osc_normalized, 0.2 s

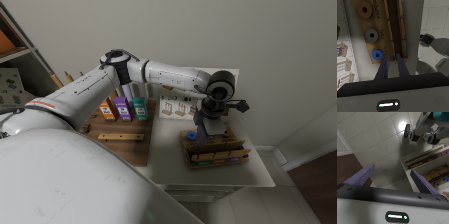R 340 -390 311, 0 0 -100, 0 100 0, 128. L 414 74 115, 1 0 -100, -78 -63 -1, 26. Base. Head 34 45. Camera 137 46 526, 59 39 -71, 56 -83 0

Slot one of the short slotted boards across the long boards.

[0.000, 0.000, 0.000, 0.000, 0.000, 0.000, -1.00, -0.089, 0.282, 0.010, 0.000, -0.002, -0.009, 0.60, 0.000, 0.000, 0.000, 0.000, 0.000]
